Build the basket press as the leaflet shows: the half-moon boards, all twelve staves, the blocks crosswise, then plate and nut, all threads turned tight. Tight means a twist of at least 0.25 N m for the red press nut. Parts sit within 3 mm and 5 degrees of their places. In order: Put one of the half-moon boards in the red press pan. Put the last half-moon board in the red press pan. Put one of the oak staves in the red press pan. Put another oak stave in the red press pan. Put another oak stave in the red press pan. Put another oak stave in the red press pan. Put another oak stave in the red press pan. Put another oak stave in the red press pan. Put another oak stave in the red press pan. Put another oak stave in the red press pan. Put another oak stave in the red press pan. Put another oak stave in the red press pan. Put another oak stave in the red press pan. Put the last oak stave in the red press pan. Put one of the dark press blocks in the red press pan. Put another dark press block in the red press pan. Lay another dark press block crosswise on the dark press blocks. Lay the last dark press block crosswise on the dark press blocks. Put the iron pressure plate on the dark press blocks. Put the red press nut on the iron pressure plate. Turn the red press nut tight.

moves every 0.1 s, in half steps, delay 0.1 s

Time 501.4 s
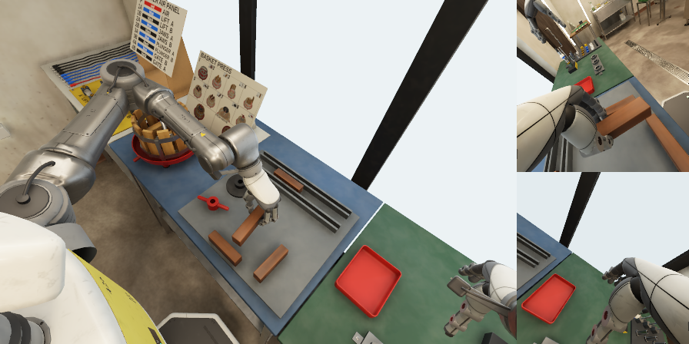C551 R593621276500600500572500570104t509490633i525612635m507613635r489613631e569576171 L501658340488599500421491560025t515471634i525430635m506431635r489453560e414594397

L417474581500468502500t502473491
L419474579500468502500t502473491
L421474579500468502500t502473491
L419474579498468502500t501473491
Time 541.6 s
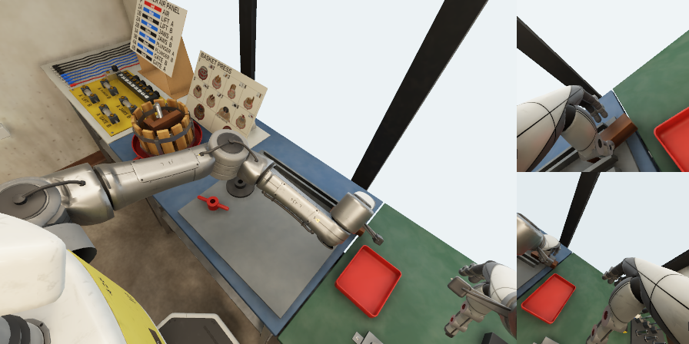C551 R594621276500600500572500570104t509490633i525612635m507613635r489613631e569575171 L583679348504599512431511428045t514480634i525419635m506419635r489457571e481617359

hold
hold
hold
L496496500
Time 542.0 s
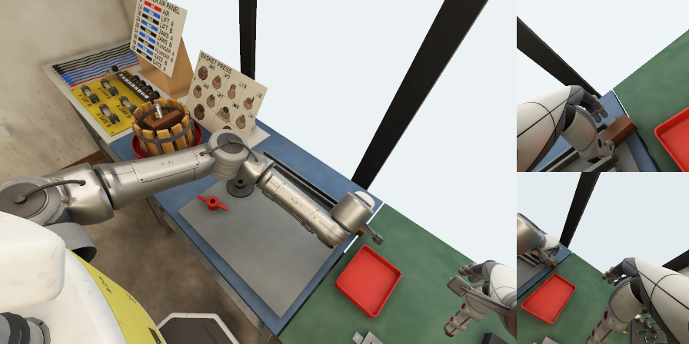C551 R594621276500600500572500570104t509490633i525612635m507613635r489613631e569575171 L584679348503599512431511429045t514480634i525419635m506419635r489457571e481617358

L494494500
hold
hold
L498498500
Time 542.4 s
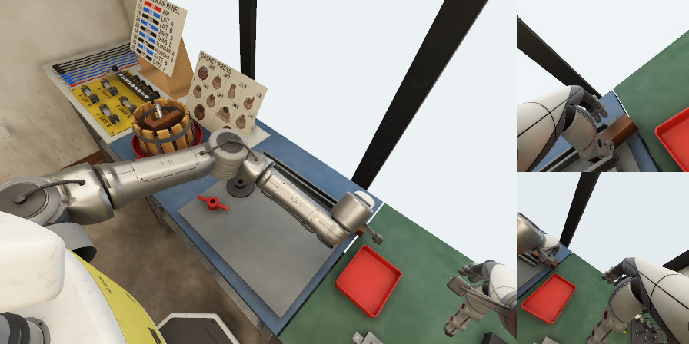C551 R593621276500600500572500570104t509490633i525612635m507613635r489613631e569575171 L583678348503599512431511429045t514480634i525419635m506419635r489457571e481617359

hold
L500498500500498500500
L506498500500492500500
L508498500500486500500
L508498498500486500500
